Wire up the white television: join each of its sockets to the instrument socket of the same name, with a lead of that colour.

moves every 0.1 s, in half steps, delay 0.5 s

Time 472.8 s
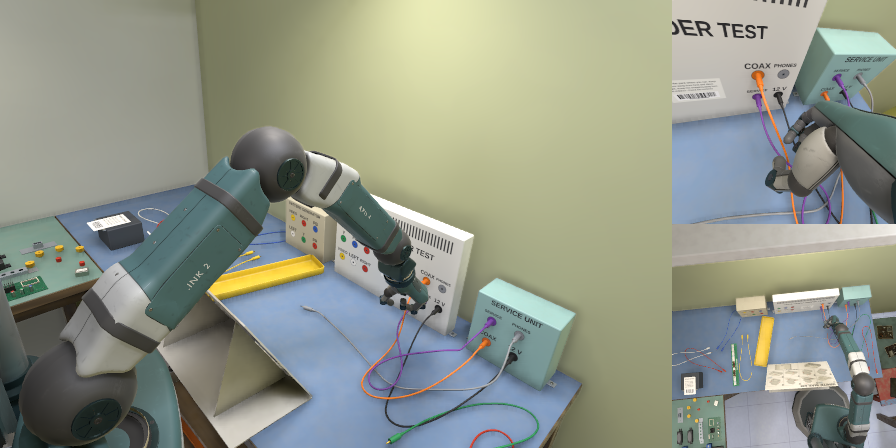C525 R540653459469590531595529512013t517528606i517567608m506543574e479544387

R444520535497466488500
R444518535497468488500
R446518533498466486500
R446518533497466485500
R444520535498466486500
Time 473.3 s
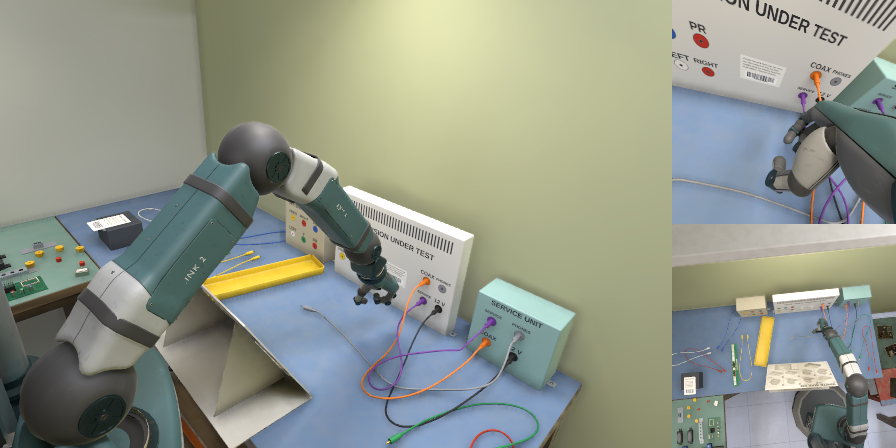C525 R526657467473595518589518542013t517528606i517567608m506543574e474545392

R444522535498468486500
R444532532498468486500
R444542532500468484500
R448546530498470486500
R457542525499474489500
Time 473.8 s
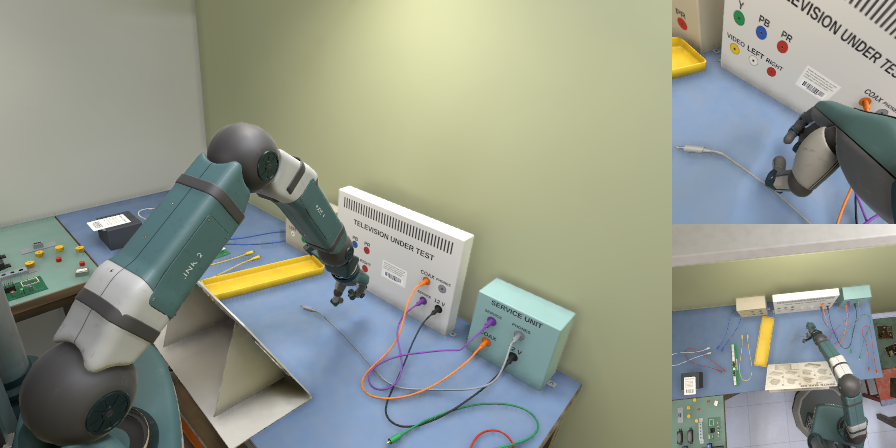C525 R512663476482598507573508568013t517528606i517567608m506543574e468547398

R475524516501486493500
hold
R499500502
hold
R497500500500500500500
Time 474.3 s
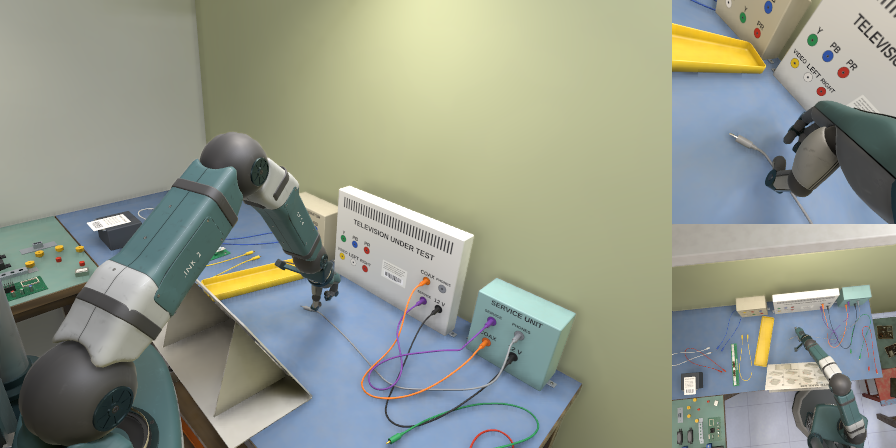C525 R498673484495600502551501586013t517528606i517567608m506543574e464554406

R488506506500498500500
R477514513500496500500
R479520514500494500500
R484522510
R492520504
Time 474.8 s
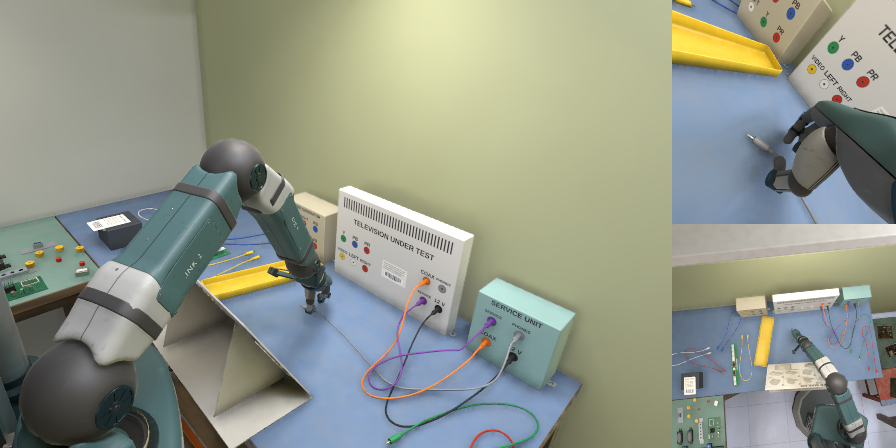C525 R496675486497600502547500588013t517528606i517567608m506543574e464555407

R497516500
R500510500
hold
hold
Rt501504500i501495500
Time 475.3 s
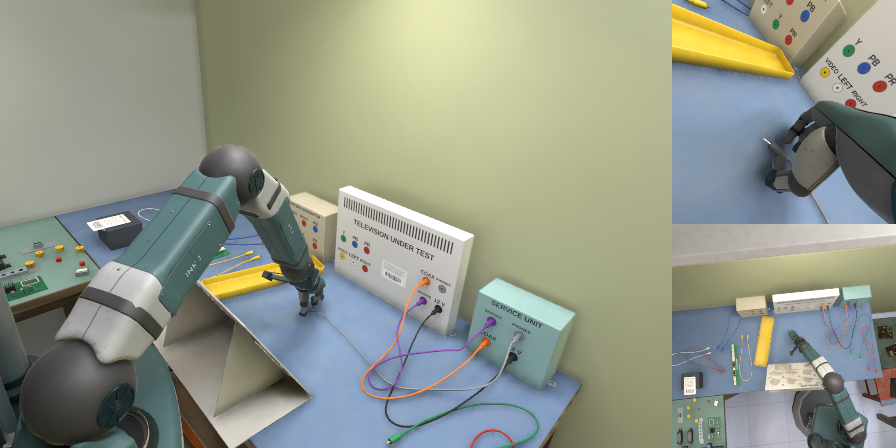C525 R492680488497600502544500590013t517528606i517567608m506543574e462558410

hold
R500498500i500495500
Rt500502500i500495500
Rt500502500i501495500
Rt500502500i501495500
Rt500503500i501495500
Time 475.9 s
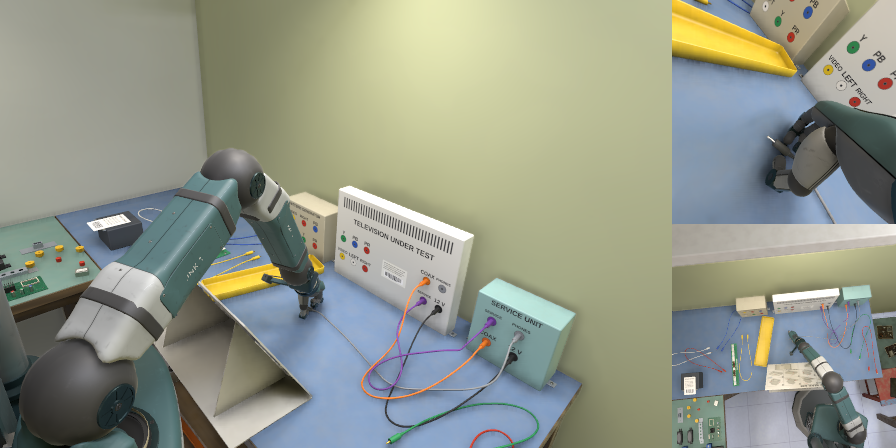C525 R492681489497600502544500590008t518530607i518563608m506543574e463559410

Rt500503500i500495500
Rt500499499i500499499
Rt500499499m500500499
Rt500500499m500500498
Rt500502499i500498499m500500497
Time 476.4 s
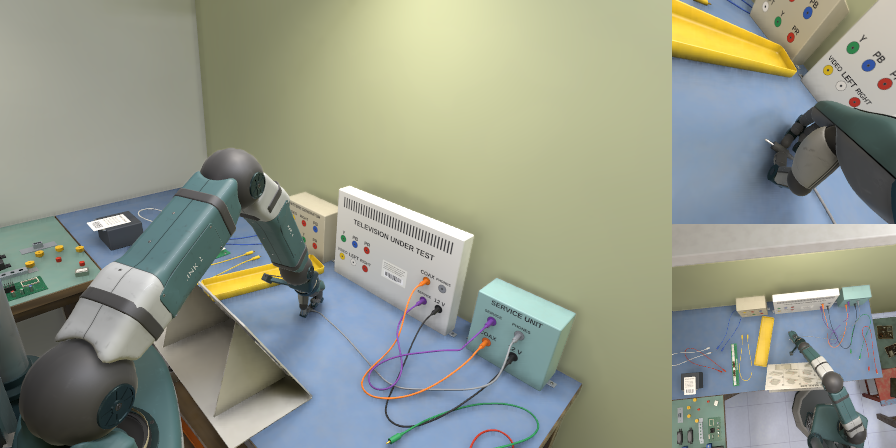C525 R492681489497600502544500590002t518534607i519557608m506543574e463559410

Ri500498500
hold
Rm500500499
hold
hold
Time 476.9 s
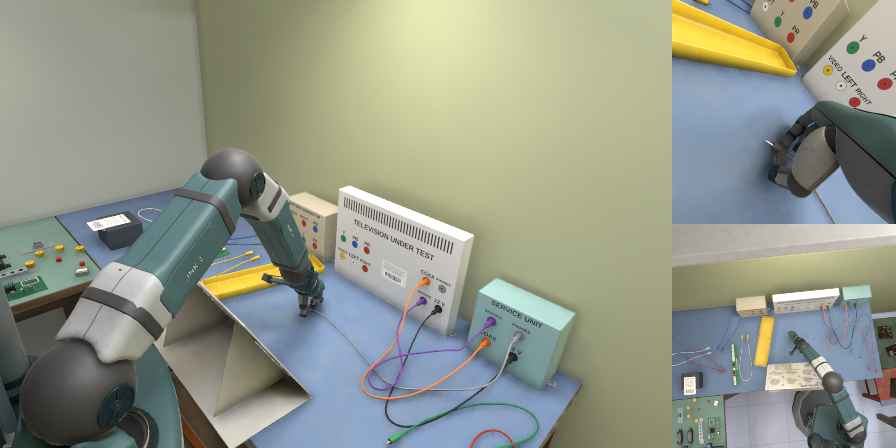C525 R492681489497600502544500590002t518533606i519556608m506544572e463559410

R500500500503508505500
R502500501506518512500
R502500501509524515500
R502500501512526517500
R503500500512528517500
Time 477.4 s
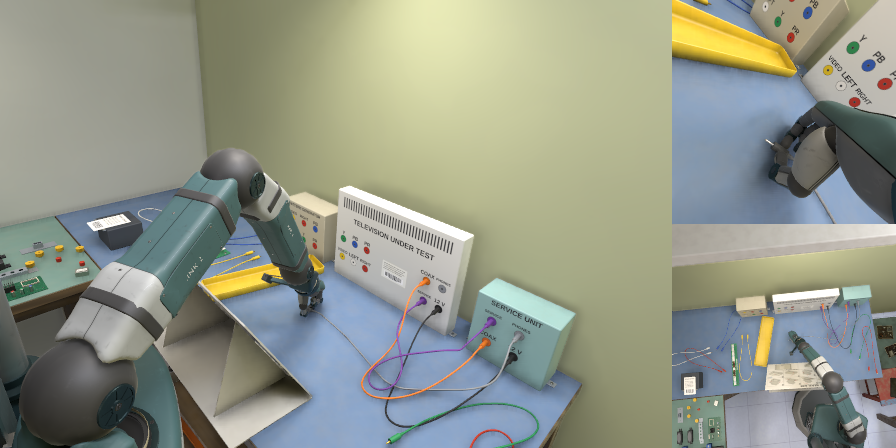C525 R492681489497600502544500590001t518534606i519556608m506544570e463559410

R504500501514528518500
R503502502515526517500
R502502501516526515500
R503500500519526515500
R504502501519524515500
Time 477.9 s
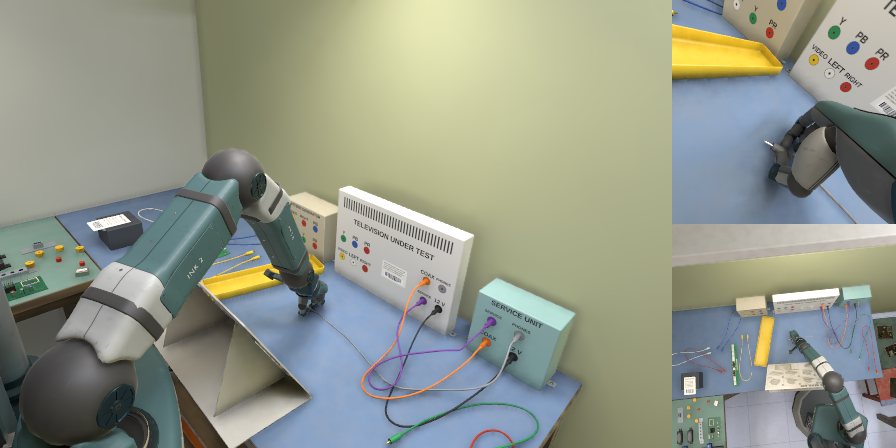C525 R492681489484598513563500578001t518534606i519556608m506544570e463559410

R503502502519524515500
R502502501522524515500
R503502500524522514500
R504502501524520514500
R504502501523518513500
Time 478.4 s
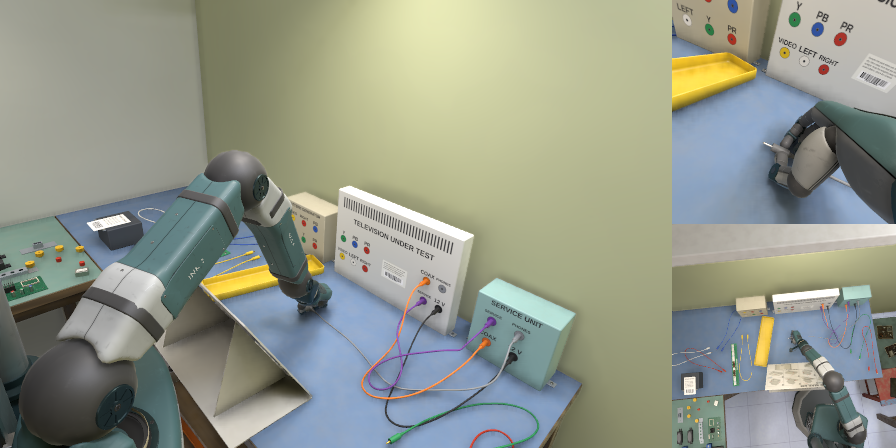C525 R492681491475591533580500560001t518534606i519556608m506544570e464560410

R503502500520514510500
R503504500512508504500
R502506501
hold
hold
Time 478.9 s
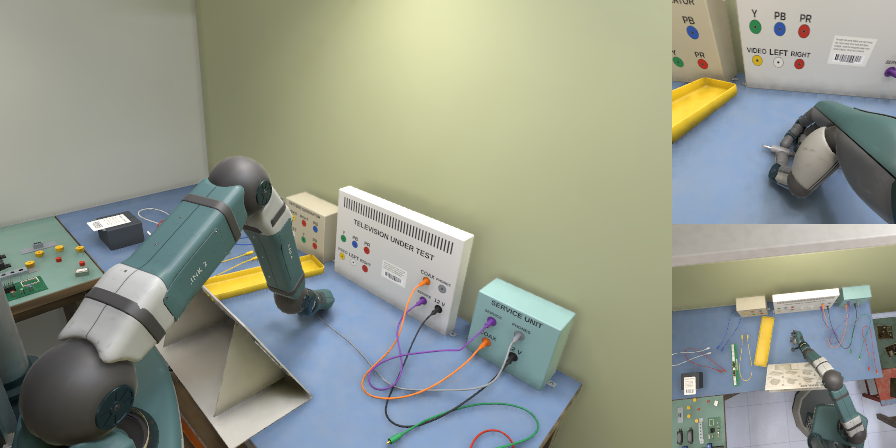C525 R493681492473578556590500543001t518534606i519556608m506544570e465563411

Rt500504499i501496498
Rt500508497i501492496m500500498
Rt501512494i502489493m500500497
Ri502489494m500500497
Rm500500497
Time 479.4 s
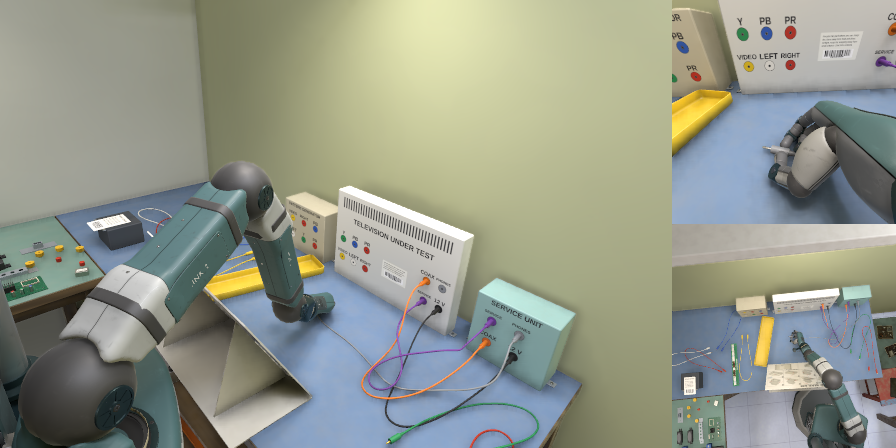C525 R493681492473574562592500540000t518534606i519555608m506544570e466565412

R500502500m500500497
R500488500m500500497
R500470500
R504442498500502503500m500501498
R512422494499506504500
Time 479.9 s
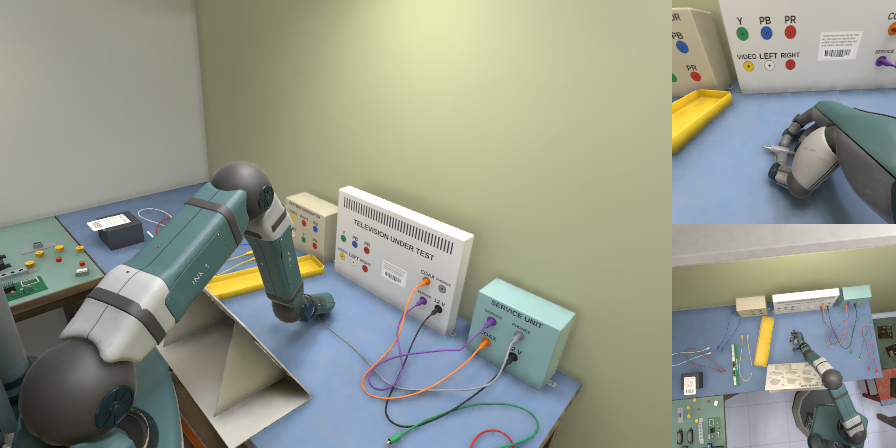C525 R493681492473574562592500540000t518535606i522555608m506544567e466565412

R521408489499510507500
R530406485499514512500
R537422479500518516500
R547442476501522518500
R555468472500526520500
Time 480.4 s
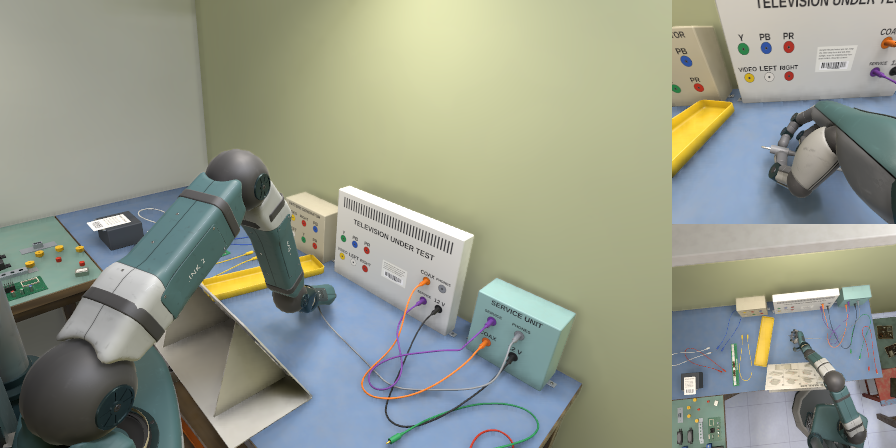C525 R494670492473574562593502538000t518534606i522555608m506544563e464556407

R559486470500528523500
R562494467500530523500
R563494468501530521500
R563494468501530521500
R563494468501530521500
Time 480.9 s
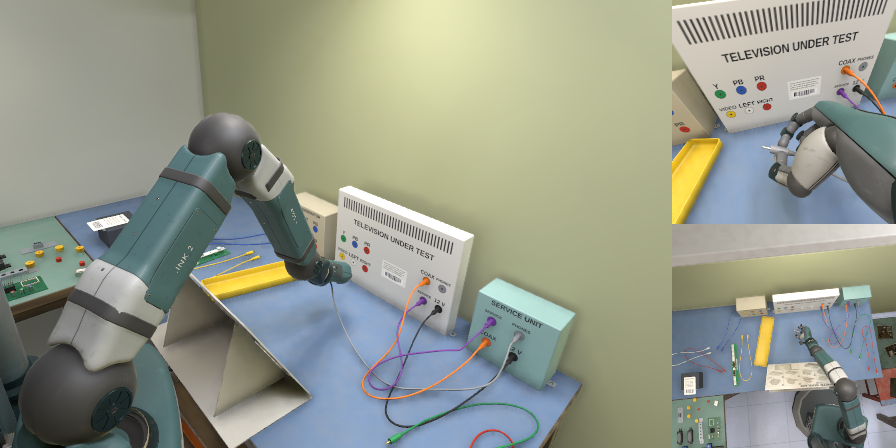C525 R505651486474570567597516520000t518534606i522555608m506545563e465542396

R563494466501532521500
R563492466502532520500
R562492467502532520500
R563494468502532520500
R563494468502532520500
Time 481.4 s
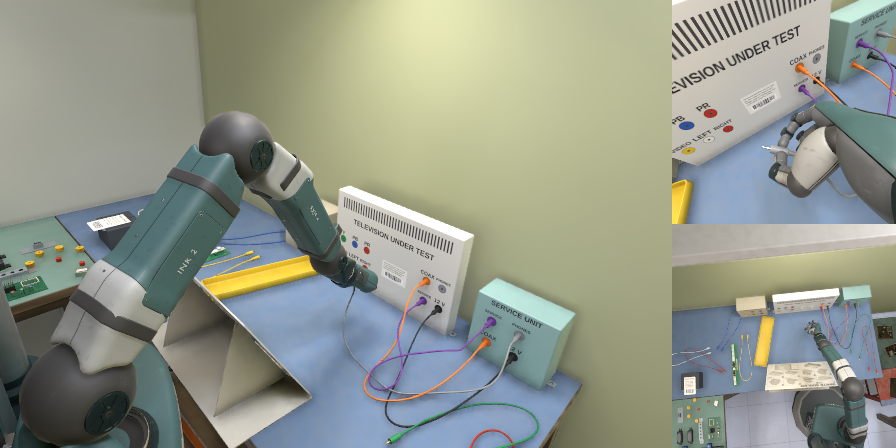C525 R522650478480564574593537493000t518534606i522554608m506545563e470542392

R562492467502532520500
R563492466502532520500
R563494468502532517500
R562498473502530517500
R562502480502528514500
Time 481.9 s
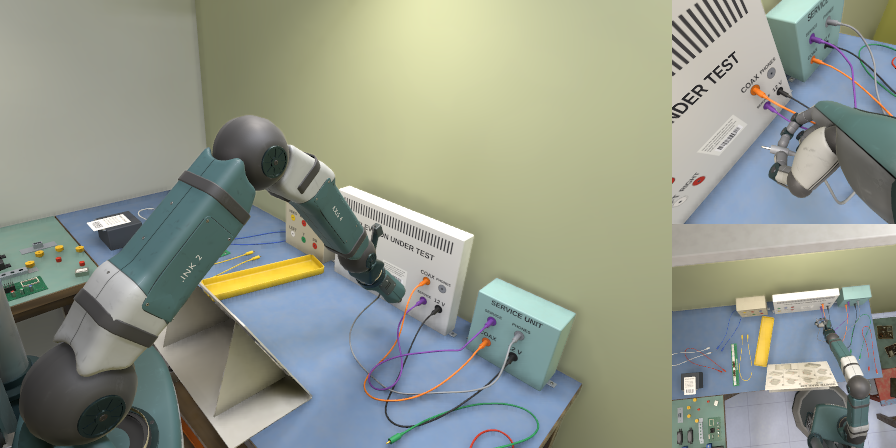C525 R539648470492559580578554468000t518534606i522554608m506545563e475542388

R557512499503518510500
R550520517501510506500
R540522524
R529516521
R516506512
